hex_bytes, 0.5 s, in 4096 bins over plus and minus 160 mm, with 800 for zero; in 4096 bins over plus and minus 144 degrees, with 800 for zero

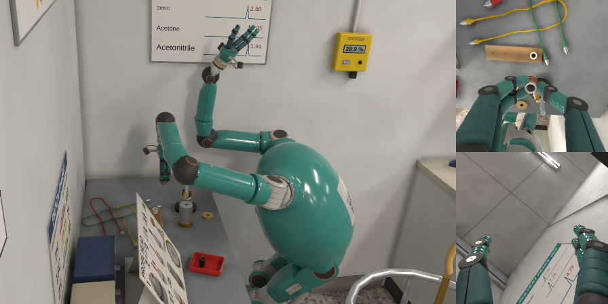R 92 316 1804, 53 -84 -13, 49 17 86, 126, tips 0 -75 146, 12 74 147, -12 74 147. L -187 881 1632, 0 100 -4, -21 4 98, 11, tips 0 15 145, 12 -14 147, -12 -13 146. Base. Camera 1872, 3 42 91, 100 -8 0

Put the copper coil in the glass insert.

80080080080080080000080080080080080080080080080036496F7908047FE800FFF800800800800800800800800800800800800
